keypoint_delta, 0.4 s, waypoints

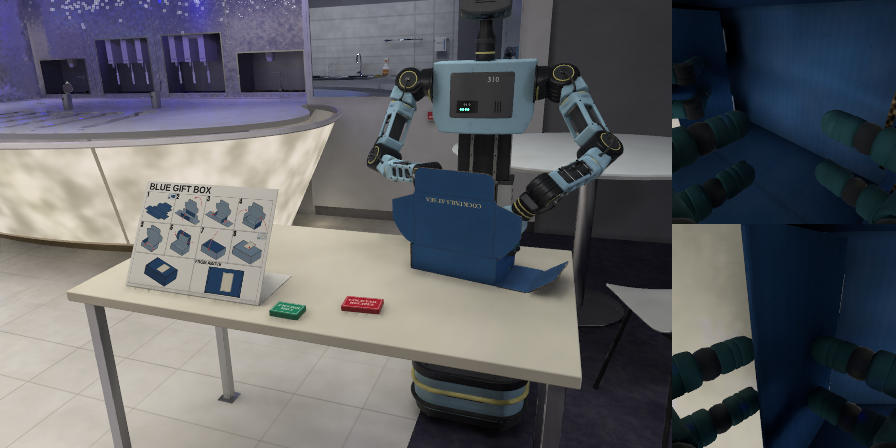R 245 573 1467, 0 100 0, 82 0 -57, 29, tips 19 -22 109, 19 22 109, -19 23 109, -19 -22 109. L 387 530 1362, -54 77 35, 63 64 -44, 38, tips 19 28 113, 19 -26 110, -19 -26 110, -19 28 113. Base. Camera 612, -1 32 95, 100 4 0

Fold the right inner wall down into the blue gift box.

R499501501504499497497499502t500500500i500500501m500499500r500499500 L503511500490491510499493504t500498499i500504499m500504499r500496499 B500501500
